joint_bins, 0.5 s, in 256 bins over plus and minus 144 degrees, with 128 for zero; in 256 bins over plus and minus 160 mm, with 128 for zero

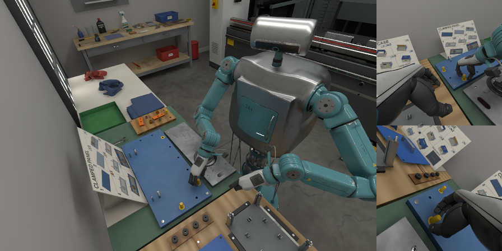R joints 37 11 -54 101 4 -83 47, 482 -21 26, 3 0 -100, 99 16 3, 28, tips 15 25 124, 24 68 125, 7 68 126. L joints 27 55 -31 130 55 -61 52, 408 151 136, -10 -49 -86, -98 19 1, 36, tips 15 -12 124, 15 -82 125, 6 -44 74. Torso joints 365. Base. Camera 803 399 828, -43 -63 -65, -79 61 -7

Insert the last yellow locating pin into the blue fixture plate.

131 129 129 132 131 123 128 75 128 128 128 128 128 128 128 128 128 128 128 128 128 128 128 128 97 128 128 128 128 128 128 128 128 128 127 128 128 128
